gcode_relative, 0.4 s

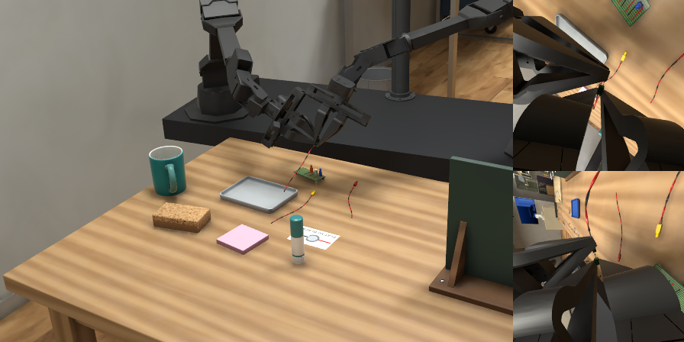R 447 21 115, -2 86 -50, 33 -47 -82, 4. L 473 38 126, 55 -32 -77, -4 91 -41, 6. Camera 1861 679 791, -78 -45 -43, -47 88 -7

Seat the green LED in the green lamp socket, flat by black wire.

T1 G91 G1 X2.1 Y0.6 Z0.3 A0.1 B-0.2 C-0.5 S0.0
T2 G91 G1 X1.1 Y0.5 Z0.7 A0.0 B-0.2 C0.2 S0.0
